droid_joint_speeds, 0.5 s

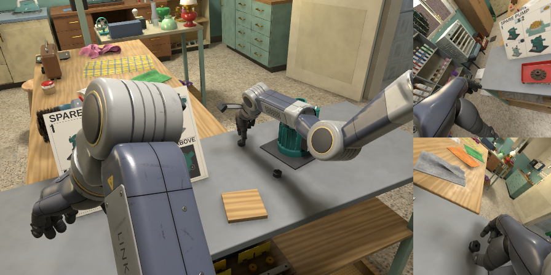R joints 12 45 30 44 -36 -51 27, 611 -493 43, 1 0 -100, 60 -80 1, 23, tips 15 20 125, 15 73 126, 6 43 74, -10 40 66, -22 39 60. L joints 50 66 -56 107 47 -99 35, 513 240 329, 0 0 -100, -100 -3 0, 96, tips 15 12 123, 21 -106 124, 4 -106 125, -13 -107 122, -28 -104 102. Torso joints 662. Base. Camera 224 432 667, 42 -73 -53, -88 -47 -4

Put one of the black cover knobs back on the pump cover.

[0.04, 0.00, -0.02, -0.14, -0.01, 0.13, 0.01, 1.00, 0.002, 0.029, -0.004, 0.002, -0.030, -0.004, 0.000, 0.000, -0.005, 0.001, 0.000, -0.003, 0.002, 0.000, -0.004, 0.00, 0.00, 0.00, 0.00, 0.00, 0.00, 0.00, 0.00, 0.000, 0.000, 0.000, 0.000, 0.000, 0.000, 0.000, 0.000, 0.000, 0.000, 0.000, 0.000, 0.000, 0.000, 0.000, 0.000, 0.000, 0.000, 0.000]
